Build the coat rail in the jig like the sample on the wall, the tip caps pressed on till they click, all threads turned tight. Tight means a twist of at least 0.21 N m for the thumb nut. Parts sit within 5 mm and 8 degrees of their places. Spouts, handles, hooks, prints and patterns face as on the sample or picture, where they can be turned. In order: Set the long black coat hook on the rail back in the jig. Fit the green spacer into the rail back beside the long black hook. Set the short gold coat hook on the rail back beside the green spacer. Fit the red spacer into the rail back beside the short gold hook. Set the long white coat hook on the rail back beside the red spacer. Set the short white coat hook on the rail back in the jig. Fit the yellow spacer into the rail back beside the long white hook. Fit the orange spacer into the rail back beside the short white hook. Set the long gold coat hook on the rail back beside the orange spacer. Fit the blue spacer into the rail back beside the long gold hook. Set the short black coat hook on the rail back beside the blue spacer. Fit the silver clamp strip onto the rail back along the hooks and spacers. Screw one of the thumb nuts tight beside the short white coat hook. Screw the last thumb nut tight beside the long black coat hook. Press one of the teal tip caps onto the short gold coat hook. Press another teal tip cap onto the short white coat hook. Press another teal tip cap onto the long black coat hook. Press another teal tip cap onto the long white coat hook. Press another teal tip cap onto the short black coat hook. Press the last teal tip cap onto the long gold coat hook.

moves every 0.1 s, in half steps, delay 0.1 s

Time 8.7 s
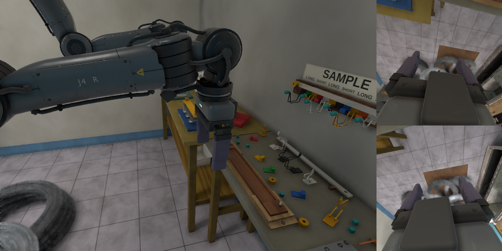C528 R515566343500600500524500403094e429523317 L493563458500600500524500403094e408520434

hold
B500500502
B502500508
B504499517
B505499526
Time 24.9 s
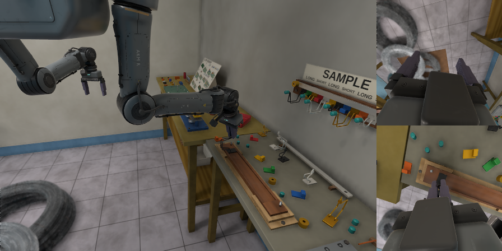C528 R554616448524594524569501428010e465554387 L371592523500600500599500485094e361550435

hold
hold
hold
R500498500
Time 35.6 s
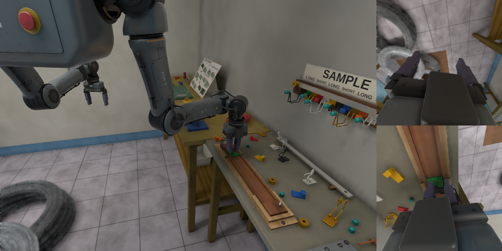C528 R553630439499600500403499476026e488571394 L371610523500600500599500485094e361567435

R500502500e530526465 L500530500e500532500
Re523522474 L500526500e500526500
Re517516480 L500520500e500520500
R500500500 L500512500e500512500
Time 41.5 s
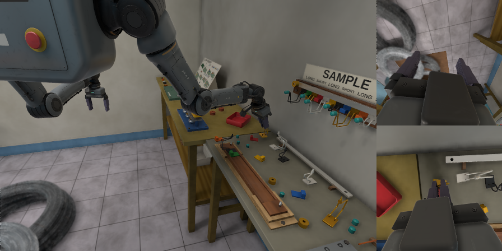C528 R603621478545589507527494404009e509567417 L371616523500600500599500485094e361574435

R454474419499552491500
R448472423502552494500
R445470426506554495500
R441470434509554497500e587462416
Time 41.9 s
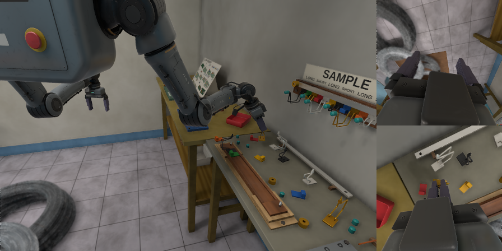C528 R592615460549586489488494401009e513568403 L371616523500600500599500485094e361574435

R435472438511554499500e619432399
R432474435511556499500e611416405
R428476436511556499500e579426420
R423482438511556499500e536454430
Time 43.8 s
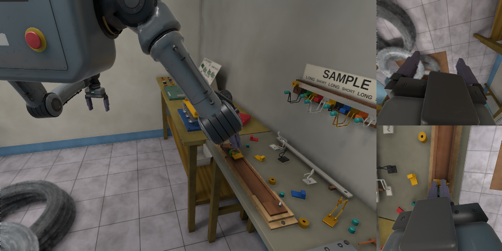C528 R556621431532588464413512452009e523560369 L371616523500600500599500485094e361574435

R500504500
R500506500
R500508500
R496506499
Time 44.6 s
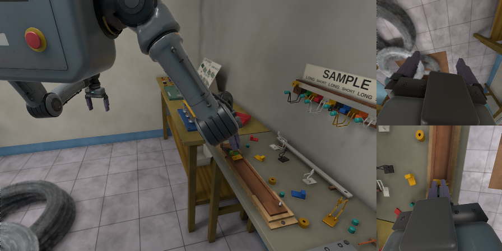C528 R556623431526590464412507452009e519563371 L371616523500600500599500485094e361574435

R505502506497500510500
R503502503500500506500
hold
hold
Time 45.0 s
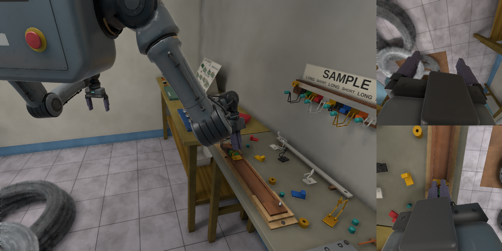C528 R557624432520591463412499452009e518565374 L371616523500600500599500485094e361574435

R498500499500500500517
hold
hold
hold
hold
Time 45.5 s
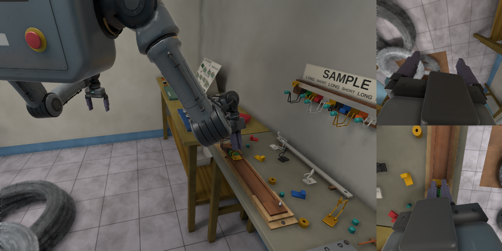C528 R557624432520591463412499452026e518565374 L371616523500600500599500485094e361574435

hold
R500498500
R499488504
R497476510
R499472516500494500500
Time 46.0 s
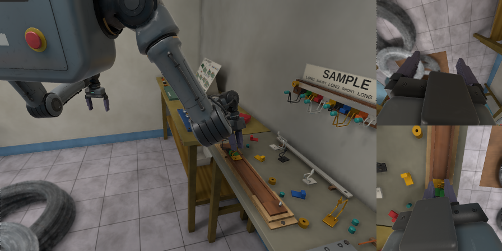C528 R557622432520591463412499452026e520563374 L371616523500600500599500485094e361574435

R506474523501486503500
R522486532505470506500
R538500539506452508500
R546508546505438512500
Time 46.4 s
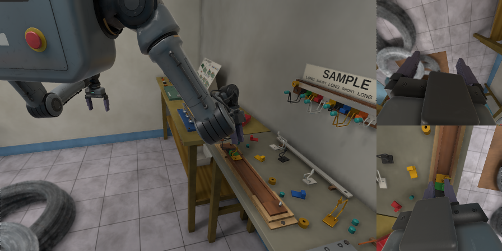C528 R560618438523592469422498438026e518565376 L371616523500600500599500485094e361574435

R549512551504428514500
R546512554502424515500
R542512555502422515500
R539510556502420515500
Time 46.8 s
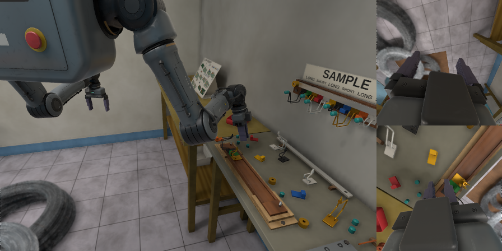C528 R570620449525595484466493406026e506572388 L371616523500600500599500485094e361574435

R535510557500418515500
R533508556500416513500
R533508556503416511500
R531510556503418509500
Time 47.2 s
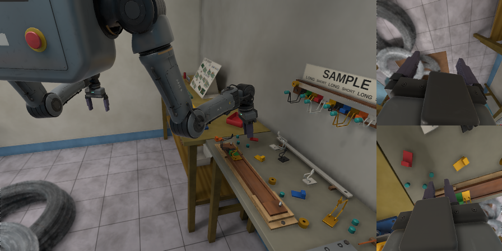C528 R578622462520598499529493404026e501573403 L371616523500600500599500485094e361574435

R530510558505418506500
R530514558507420504500
R531520554508424502500
R526528546509436499500
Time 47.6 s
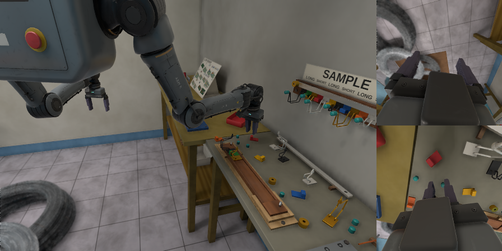C528 R585625474511599513579499439026e506568416 L371616523500600500599500485094e361574435

R520530538507454498500
R509530524504472499500
R507522511503488499500
R503512503
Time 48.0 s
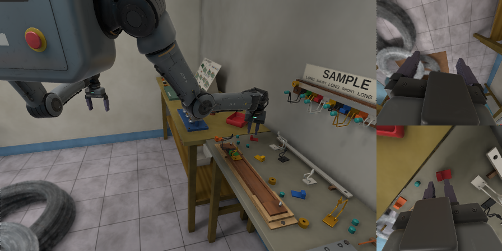C528 R588632482506598520594501466026e512564420 L371616523500600500599500485094e361574435

R500504500
R500500500
R500500500500500500500
hold
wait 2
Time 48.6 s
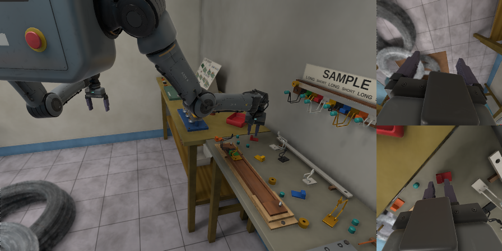C528 R589633482507598520594500466026e512564420 L371616523500600500599500485094e361574435

hold
R501514503
R502528507
R502530507
R503524505501500498474
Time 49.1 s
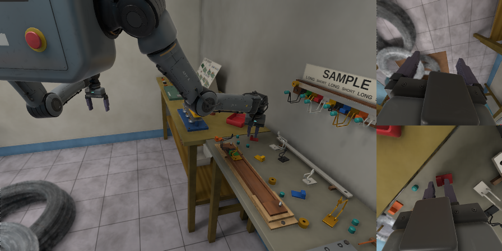C528 R589637483507598520594500466026e514562421 L371616523500600500599500485094e361574435

R501514503
hold
R500502500
hold
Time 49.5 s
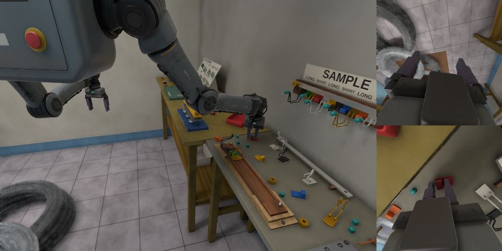C528 R589639483507598520594500466019e515562421 L371616523500600500599500485094e361574435

hold
hold
hold
R500498500
R500490500
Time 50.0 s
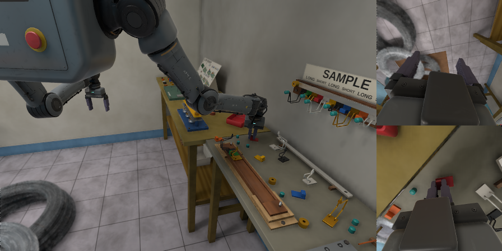C528 R589639483507598520594500466013e515562421 L371616523500600500599500485094e361574435

R497482495
R493478477500496500500
R485476453501492498500
R476472428502486494500
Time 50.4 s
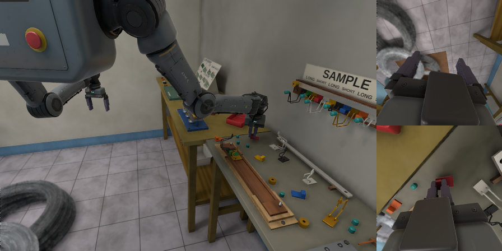C528 R587634478508598521595499469013e510566417 L371616523500600500599500485094e361574435

R469470404502484492500
R465470391502482492500
R464470388502480492500
R459466389502478492500
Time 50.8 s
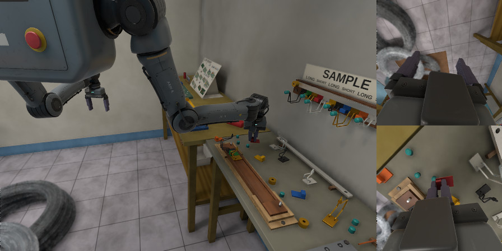C528 R580627456511596524598493482013e493575408 L371616523500600500599500485094e361574435

R454464392500476494500
R447460402497474495500
R443458415495470494500
R439464435495468496500
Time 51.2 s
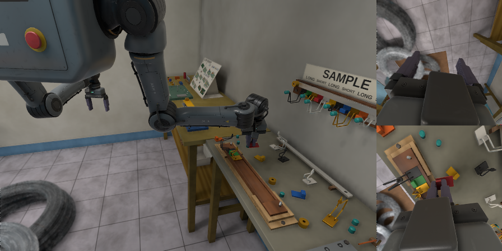C528 R569618434511596525599488502013e477574418 L371616523500600500599500485094e361574435

R439478454494470498500
R451508470494476500500
R463538478496480501500
R478558485497488501500
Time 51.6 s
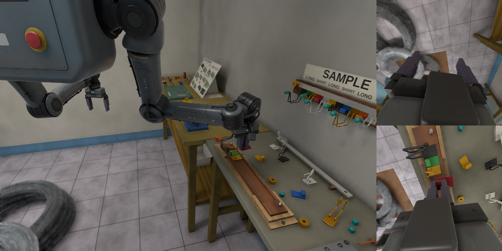C528 R558620425507597523597488521013e470572423 L371616523500600500599500485094e361574435

R489566495500494500500
R496554499
R498532499
R500514500
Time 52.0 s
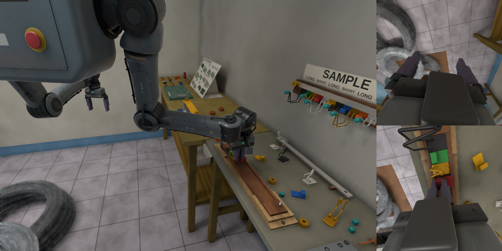C528 R556631424507597523596488524013e468576412 L371616523500600500599500485094e361574435

hold
hold
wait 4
R499502502502500501500
R499506502504500501500
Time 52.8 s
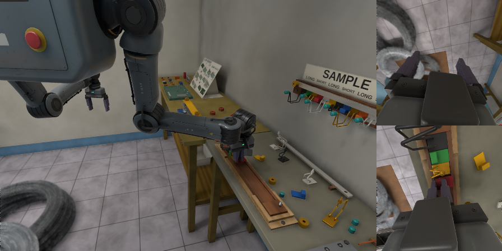C528 R556632424507597524596488524013e468576412 L371616523500600500599500485094e361574435

R499508502
R498508499
R496506499
R496504499499500502500
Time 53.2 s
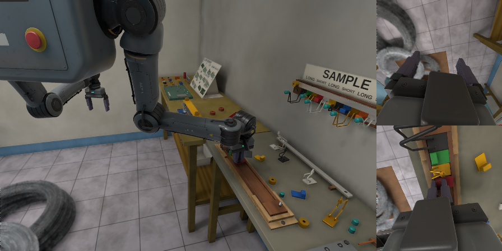C528 R556633425506597525596488523013e468576412 L371616523500600500599500485094e361574435

R498504499497500510500
R500504500497500518500
R501504503497500516500
R501502503497500510500
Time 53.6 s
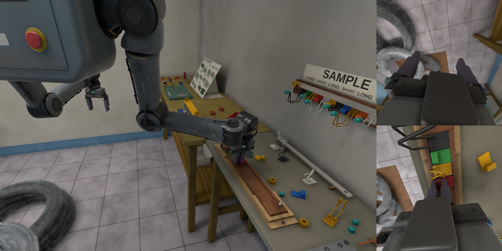C528 R556634425498597523597496524013e473575415 L371616523500600500599500485094e361574435

hold
R500500500499500502500
R499500502
hold
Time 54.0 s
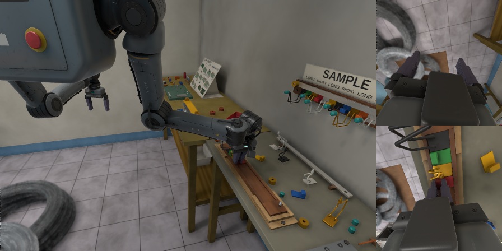C528 R556634425495597522597500524013e474575415 L371616523500600500599500485094e361574435

R500500500500500500513
hold
hold
hold
hold
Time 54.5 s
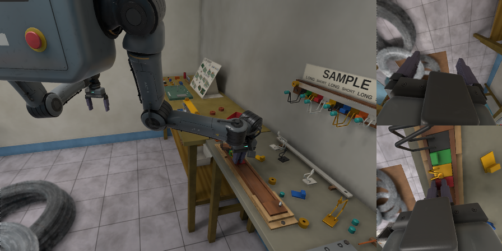C528 R556634425495597522597500524024e474575415 L371616523500600500599500485094e361574435

hold
R500498500
R501486496
R504472495
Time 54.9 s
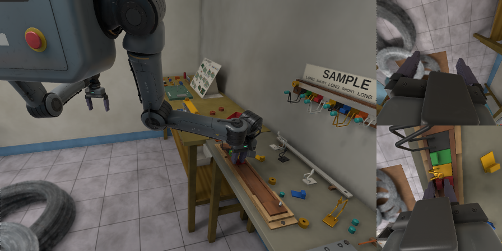C528 R556633425495597522597500524026e475575417 L371616523500600500599500485094e361574435

R511452497501504498500
R524438503501512498500
R546440521501526498500
R567448540502536494500
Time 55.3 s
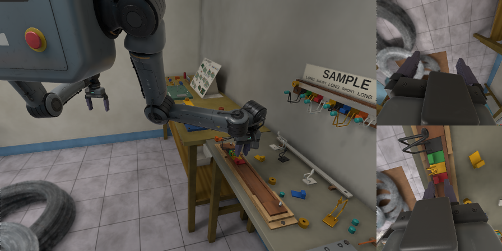C528 R562621426498597523599498513026e478572423 L371616523500600500599500485094e361574435

R580464552502544492500
R584478562506548494500
R584488566508550494500
R584490566508550494500
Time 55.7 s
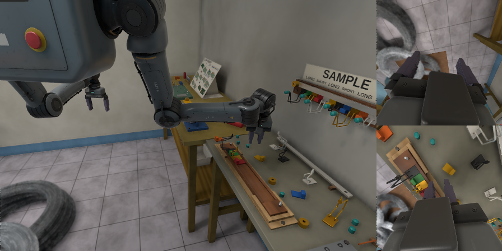C528 R580615439511596525597494478026e487574415 L371616523500600500599500485094e361574435

R585492564511550493500
R585492564514552494500
R584492560516552495500
R580492554516552495500
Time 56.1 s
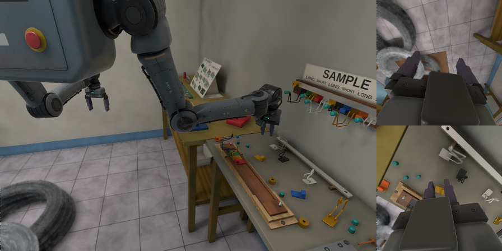C528 R598613453525593526581495442026e501572409 L371616523500600500599500485094e361574435

R569494542514548496500
R555498532513538498500
R537504522509524497500
R519510512505514497500
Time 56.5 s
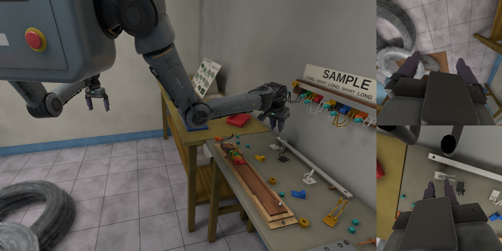C528 R610613460534590526561499421026e509569410 L371616523500600500599500485094e361574435

R509508505
hold
hold
hold
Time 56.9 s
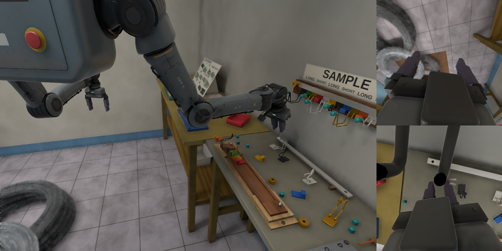C528 R612614461535590526559500419026e510568410 L371616523500600500599500485094e361574435

R498500499
hold
hold
R503508503
R505518506
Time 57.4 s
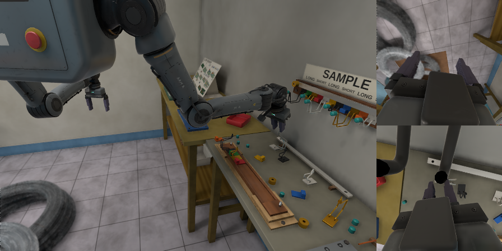C528 R612615461535590526559500420026e510568410 L371616523500600500599500485094e361574435

R508524507
R510524507
R509520505
R505516504
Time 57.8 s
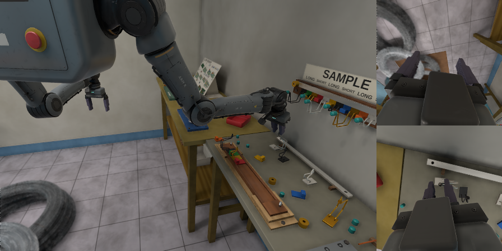C528 R614620463535590526559500420026e512567411 L371616523500600500599500485094e361574435

R502510501
hold
hold
R500500500502500501474
hold
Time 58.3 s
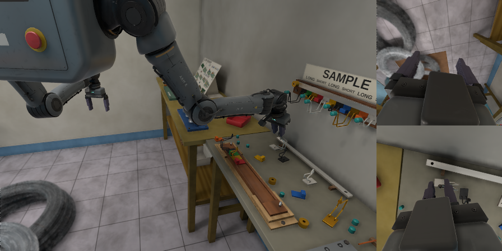C528 R614621463535590526559500420026e512567411 L371616523500600500599500485094e361574435

R500500500500500500500
hold
hold
hold
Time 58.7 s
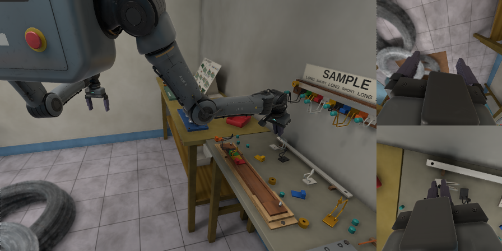C528 R614621463535590526559500420009e512567411 L371616523500600500599500485094e361574435

hold
R500494500
R500488500
R500490500
hold
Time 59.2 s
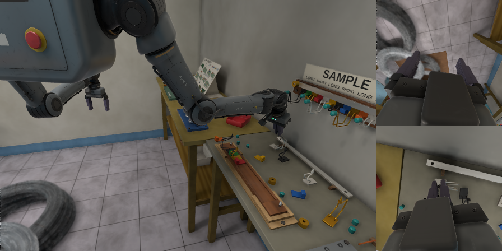C528 R614619463535590526559500420009e512567411 L371616523500600500599500485094e361574435

R500498500
hold
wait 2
R500502500 L500498500
Re503488499 L500490500e502488501
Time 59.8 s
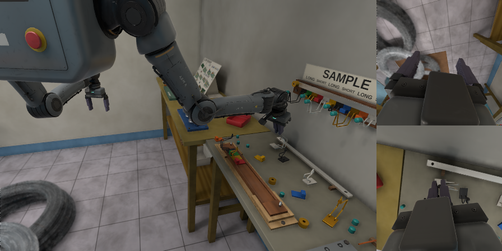C528 R614619463535590526559500420009e512567411 L371616523500600500599500485094e361574435

Re503478497 L500480500e500478500
R501498503e503474497 L501476503e500476500
R500500500e503480499 L500482500e500480500
Re500488500 L500488500e500488500
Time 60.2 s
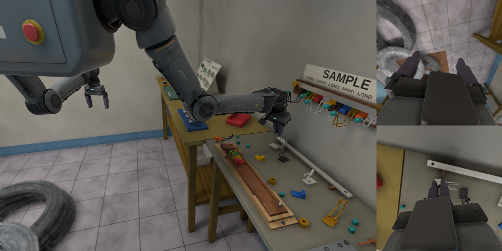C528 R614619463535590526559500420009e513562411 L371611523500600500599500485094e361569435

hold
hold
hold
R500496500 L500500500
R495490494499506502500
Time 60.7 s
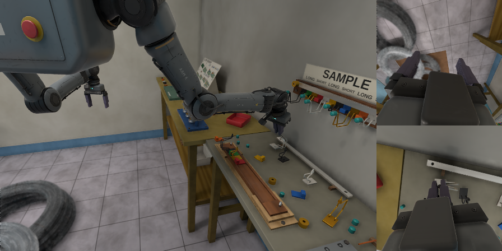C528 R614619463535590526559500420009e513561411 L371611523500600500599500485094e361569435

R488484486499512504500
R472480470500524508500
R458480453498538512500
R448482440498548514500
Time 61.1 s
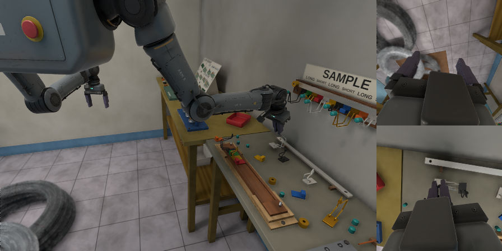C528 R610615458534592521547502412009e507565408 L371611523500600500599500485094e361569435

R439482433498554514500
R435484432496558511500
R435486432495560509500
R435486434496562507500
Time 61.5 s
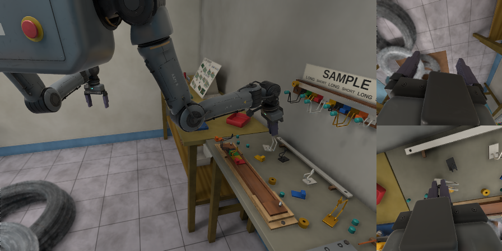C528 R596612443531595505507503400009e500569395 L371611523500600500599500485094e361569435

R434484437495562503500
R432482441494562498500
R429484445495564494500
R427484450497566489500
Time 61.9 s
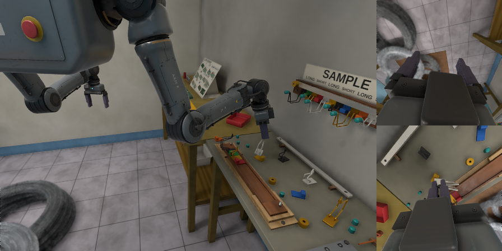C528 R581608430529595488461500408009e503567373 L371611523500600500599500485094e361569435

R428484455496564486500
R431492460495560484500
R436502463497554482500
R448518471498544485500
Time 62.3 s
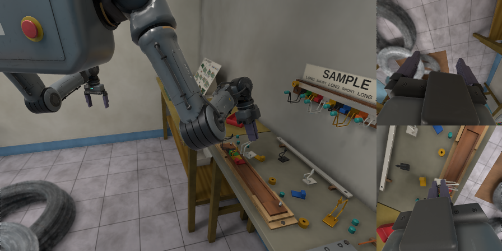C528 R566606421531591472424506435009e516554357 L371611523500600500599500485094e361569435

R464530481497530489500
R480530490498516493500
R491524495499508496500
R496514499
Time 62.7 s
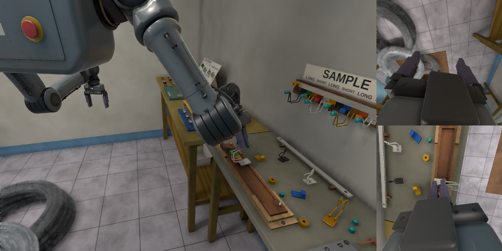C528 R559611417532588464413511451009e519552356 L371611523500600500599500485094e361569435

R500504500
hold
hold
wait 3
R501504498502500501500
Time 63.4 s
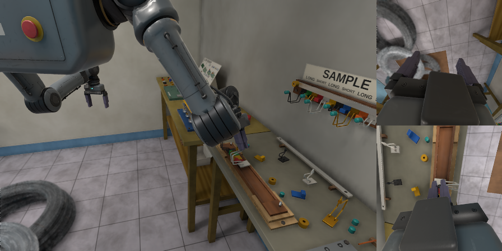C528 R558613417532588464413512452009e518552356 L371611523500600500599500485094e361569435

R501508496504500501500
R501510498504500499500
R500510500
R498508499
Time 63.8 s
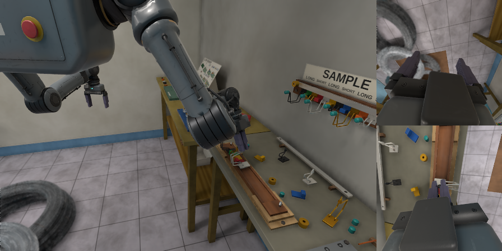C528 R559614416532589466413513452009e515554355 L371611523500600500599500485094e361569435

R496504501499498502500
R503502503497500510500
R513504506497500518500
R513504506497500518500
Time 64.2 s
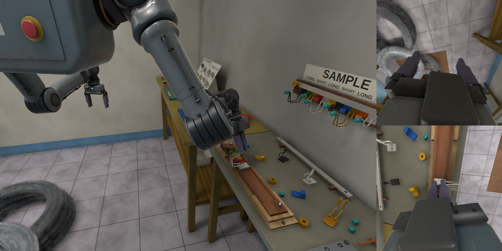C528 R559615416528590465413508452009e513557358 L371611523500600500599500485094e361569435

R507504504497500510500
R502502501499500504500
hold
hold
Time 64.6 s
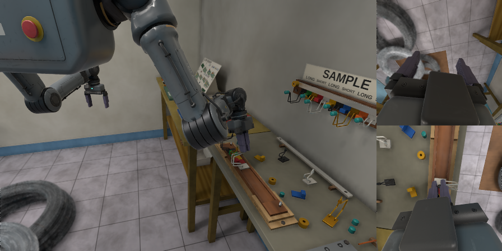C528 R560616417521591464413501452009e512558361 L371611523500600500599500485094e361569435

hold
R500502500500500500517
hold
hold
hold
